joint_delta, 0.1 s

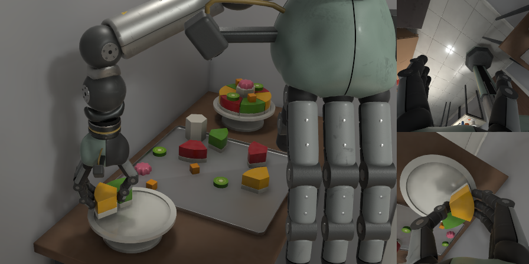R joints 74 20 -96 50 -71 -8 118, 646 -219 101, 3 -5 -100, 100 4 3, 41, tips 0 -31 145, 23 25 147, 0 28 146, -23 25 146. L joints -10 137 23 117 -71 43 -132, 430 359 515, 0 0 -100, 0 -100 0, 126, tips 0 76 145, 23 -74 147, 0 -74 147, -23 -74 147. Torso joints 863. Base. Camera 542 699 741, -7 -88 -47, -100 6 4

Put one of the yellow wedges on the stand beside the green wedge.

R490497498492512497496485t500503499i500499500m500498500r500499499 L501500500500500500500500 B500500500
